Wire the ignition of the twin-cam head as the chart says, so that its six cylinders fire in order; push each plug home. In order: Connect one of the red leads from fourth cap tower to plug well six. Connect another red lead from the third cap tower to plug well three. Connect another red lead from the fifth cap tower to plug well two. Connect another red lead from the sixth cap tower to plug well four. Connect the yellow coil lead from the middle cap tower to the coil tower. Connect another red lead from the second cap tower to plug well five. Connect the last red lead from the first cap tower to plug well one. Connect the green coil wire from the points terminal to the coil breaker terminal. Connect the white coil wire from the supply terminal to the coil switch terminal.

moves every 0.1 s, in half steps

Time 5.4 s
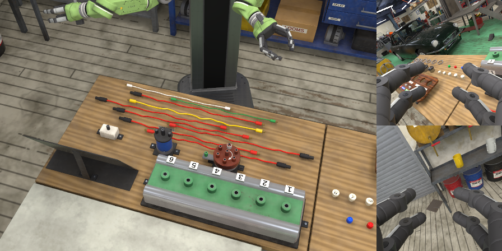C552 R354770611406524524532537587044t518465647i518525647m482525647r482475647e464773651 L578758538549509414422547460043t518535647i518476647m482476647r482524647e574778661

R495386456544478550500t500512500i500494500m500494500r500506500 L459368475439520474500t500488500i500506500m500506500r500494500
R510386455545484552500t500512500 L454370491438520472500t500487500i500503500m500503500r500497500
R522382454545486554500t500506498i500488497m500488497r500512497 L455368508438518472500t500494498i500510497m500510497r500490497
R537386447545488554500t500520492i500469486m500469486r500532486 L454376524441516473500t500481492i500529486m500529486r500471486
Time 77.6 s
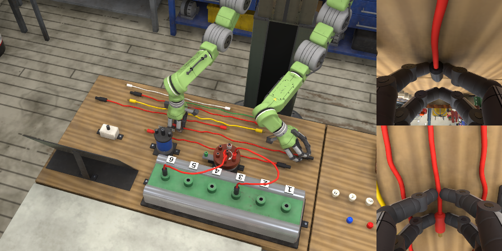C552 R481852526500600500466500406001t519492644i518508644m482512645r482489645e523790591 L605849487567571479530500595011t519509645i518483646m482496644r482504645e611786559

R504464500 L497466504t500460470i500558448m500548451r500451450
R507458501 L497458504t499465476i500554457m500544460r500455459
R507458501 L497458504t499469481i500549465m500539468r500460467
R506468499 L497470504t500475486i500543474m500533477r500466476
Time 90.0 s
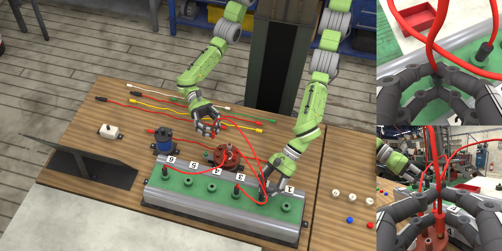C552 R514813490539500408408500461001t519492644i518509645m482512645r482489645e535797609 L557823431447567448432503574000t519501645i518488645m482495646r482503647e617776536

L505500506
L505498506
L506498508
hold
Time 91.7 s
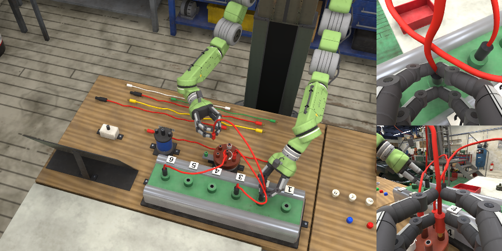C552 R515813489539500408408500461001t519492644i518509645m482512645r482489645e535797609 L557823431448570451433502574000t519501645i518488645m482495646r482503647e616774535

R514506478499500503500 Lt499505498i500511495m500505494r500496493
R516508473 Lt499519501i500492501m500486500r500517499
R514510469 Lt499519502i500488502m500485501
R513510472 Lt499516502i500487502r500514502
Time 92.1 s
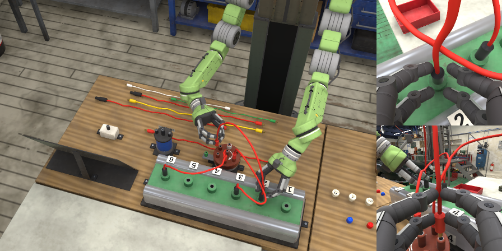C552 R518815483539500408408499461001t519492644i518509645m482512645r482489645e533797605 L557823431448570451433502574016t518517646i518484646m482486646r482513645e616774535

R511508477 Lt500505501i500493501
R509504482 L503496501i500499500
L510492506t500497500m500499500
R504500498 L519486513
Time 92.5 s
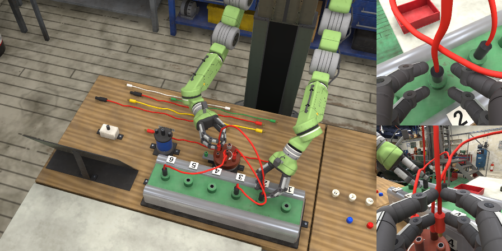C552 R519816479539500408408499461001t519492644i518509645m482512645r482489645e532797602 L558822432448570451433502574026t518521647i518479647m482480647r482520647e617775535

L532476520
R502498504 L541462525
L548452531502500499500
L551448533
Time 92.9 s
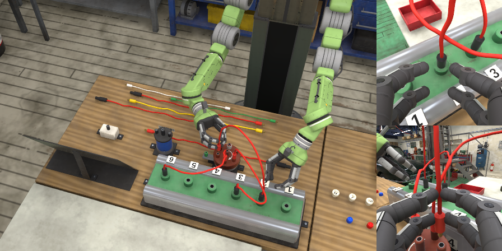C552 R520816479539500408408499461001t519492644i518509645m482512645r482489645e532797602 L567813438448570451433502574025t518520647i518479647m482479647r482520647e621777541

L549452530
L543460526500500500500
L531470519
L519480513
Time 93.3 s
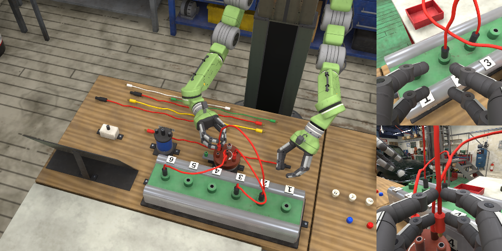C552 R520816479539500408408499461001t519492644i518509645m482512645r482489645e532797602 L575806442448570451432502574025t518520647i518479647m482479647r482520647e625778546

L510488506
hold
L501498502
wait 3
R499498503
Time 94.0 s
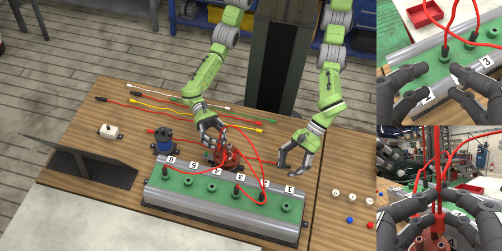C552 R520816479539500408408499461001t519492644i518509645m482512645r482489645e532797602 L575805443448570451433502574025t518520647i518479647m482479647r482520647e626778547

hold
hold
hold
R499504503
R499510503499500503500
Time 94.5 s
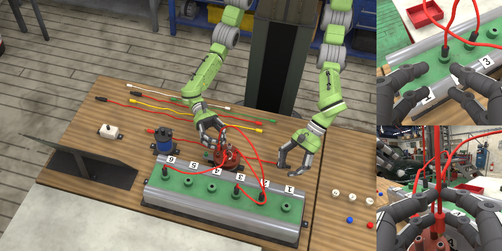C552 R519817479539500408408499461001t519492644i518509645m482512645r482489645e532797602 L575805443448570451433502574025t518520647i518479647m482479647r482520647e626778547

R499512503
R501510502
R501510502
R501510502
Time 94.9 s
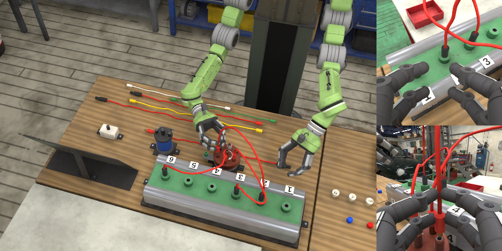C552 R519820479539500408408498461001t519492644i518509645m482512645r482489645e532797601 L575805443449570451433502574025t518520647i518479647m482479647r482520647e626778547

R501510502
R502508504
R502508504i500452456
R501512502
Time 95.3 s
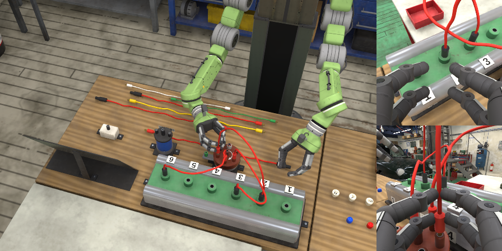C552 R519821479539500408408498461001t519492644i518509645m482512645r482488645e532798601 L576805443448570451433502574025t518520647i518479647m482479647r482520647e626778547

hold
hold
R500516504t500536472i500450452m500448452r500551453
R501526506t500537470i500449449m500447449r500552450
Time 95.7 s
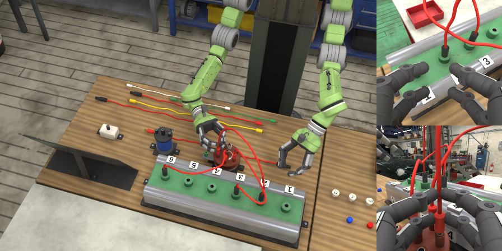C552 R519822479539500408408498461001t519492644i518509645m482512645r482488645e531798600 L576805443448570451433502574025t518520647i518479647m482479647r482520647e626778547

R501530506i500449448
R502536508m500446448r500553449
R502544510
R502546513
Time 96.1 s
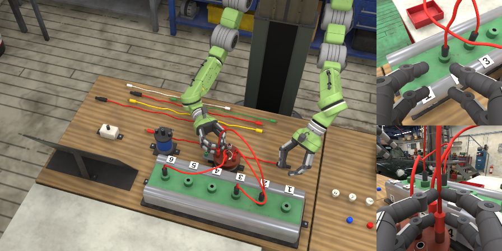C552 R519824479539498408408497461001t519492643i518509645m482512645r482489645e530798599 L576805443448570451432502574025t518520647i518479647m482479647r482520647e626778547

R502546513
hold
R501538511 L496502497
R501528506
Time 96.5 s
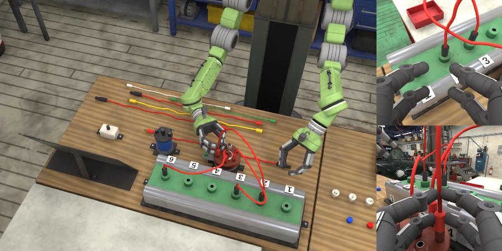C552 R519824479539497408408496461001t519492643i518509645m482512645r482489645e530798598 L576805443448570451432502574025t518520647i518479647m482479647r482520647e626778546

R501520506
R501514506
R500514504
hold
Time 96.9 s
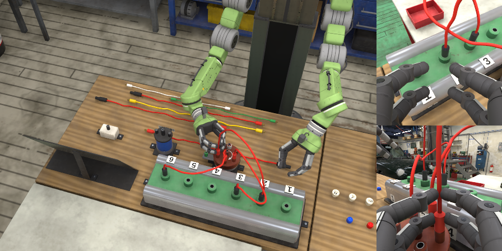C552 R519824479539499408408497461001t519492643i518509645m482512645r482488645e531798599 L576805443448570451433502574025t518520647i518479647m482479647r482520647e626778546

R499514507
hold
Ri500449449m500447449r500552450 L500500504t500499500i500501500m500501500r500499500
R501510506t500528481i500457466m500455466r500544467 L507504519i500502500
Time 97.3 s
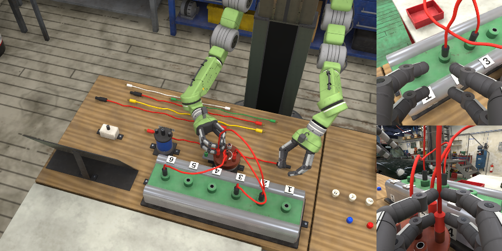C552 R519824479539499408408497461001t519492643i518509645m482512645r482488645e531798599 L576805443448570451433502574025t518520647i518479647m482480647r482520647e626778547

R501506506t500508496i500483491m500481491r500519491 L514510538501504497500
R501504506t500491502i500507501m500504501r500496501 L525518563502512490500m500501500
R500502504t500489503i500511502m500507502r500492502 L534522586504518485500
Rt499488503i500512501m500507501r500492501 L538528599506524480500
